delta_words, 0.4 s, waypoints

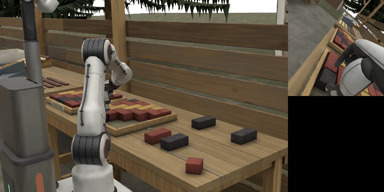R -249 537 1874, -15 97 20, -57 -25 78, 38, tips 21 26 176, 22 107 178, 9 63 93, -14 59 83, -31 58 75. Base. Camera 630, -1 25 97, 100 3 0

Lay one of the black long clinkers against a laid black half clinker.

R right 55 up 21 near 50 tipnear 10 tipright 8 open 1t500499501i500500500m500499512r500496507l501498504 B500500500
